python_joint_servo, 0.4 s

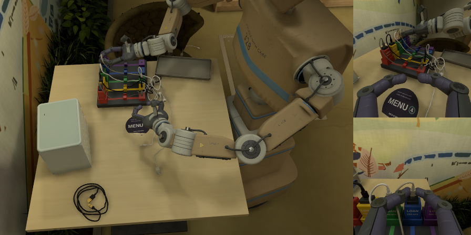R joints 59 37 -88 93 47 -64 146, 628 -311 122, 93 -26 -24, -28 -96 -3, 4, tips 0 -9 145, 0 11 145. L joints 66 16 -62 58 -45 24 130, 534 -29 114, 15 -94 -31, -99 -15 1, 18, tips 0 18 130, 0 -17 130. Torso joints 399. Base. Camera 685 729 1124, -20 -53 -82, -94 34 1
right.servo_j([1.027, 0.652, -1.541, 1.622, 0.821, -1.112, 2.541])
right.gripper.move(0.004)
right.move_thumb(0.000, -0.009, 0.145)
right.move_index(0.000, 0.011, 0.145)
left.servo_j([1.147, 0.279, -1.083, 1.006, -0.779, 0.420, 2.276])
left.gripper.move(0.018)
left.move_thumb(0.000, 0.018, 0.130)
left.move_index(0.000, -0.017, 0.130)
torso.move(0.399)
base.move(0.000, 0.000, 0.000)

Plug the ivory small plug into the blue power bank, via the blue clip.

right.servo_j([1.021, 0.646, -1.549, 1.613, 0.835, -1.106, 2.538])
right.gripper.move(0.000)
right.move_thumb(0.000, 0.027, 0.119)
right.move_index(0.000, -0.038, 0.103)
left.servo_j([1.147, 0.279, -1.083, 1.004, -0.778, 0.422, 2.276])
left.move_index(0.000, -0.018, 0.130)
